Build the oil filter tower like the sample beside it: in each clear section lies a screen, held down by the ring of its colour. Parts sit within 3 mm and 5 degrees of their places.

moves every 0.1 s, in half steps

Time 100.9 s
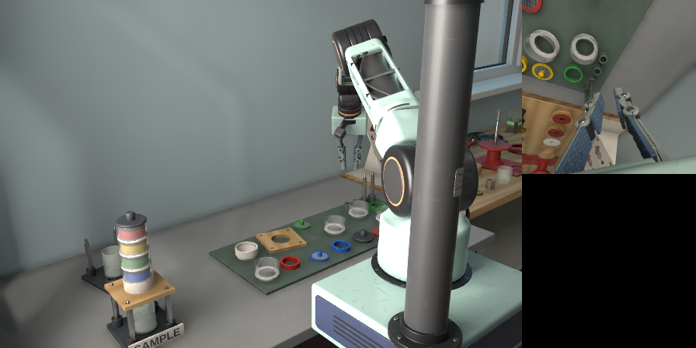C519 R563626618508593536402500522021e548532510

R569512536503512499500
R541520521501508498500
R515514509
hold
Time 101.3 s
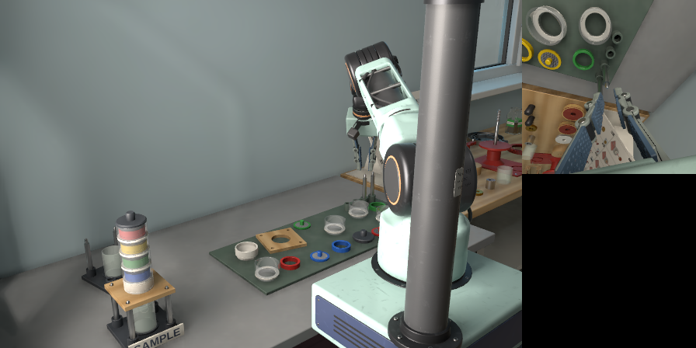C519 R574629624511593535404500528021e554542515

R502500501502500501500
hold
R499502502
R497516501
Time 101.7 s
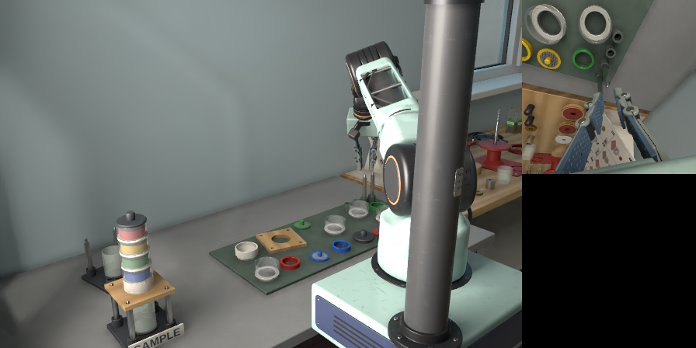C519 R574629624510593536404500528021e554542514

R500532500
R500542500
R500542500
R500538500
